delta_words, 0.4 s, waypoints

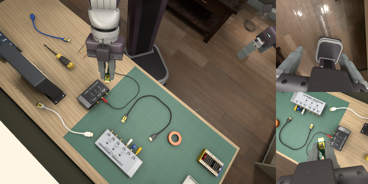R -56 425 200, -2 90 -43, -100 1 7, 19. L 498 433 330, 0 100 0, -94 0 -33, 94. Base. Camera 659, 10 94 32, 99 -10 0

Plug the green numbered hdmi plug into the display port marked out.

R left 128 down 3 away 63 cw 17 tipleft 1 close 18 L right 0 B500500500
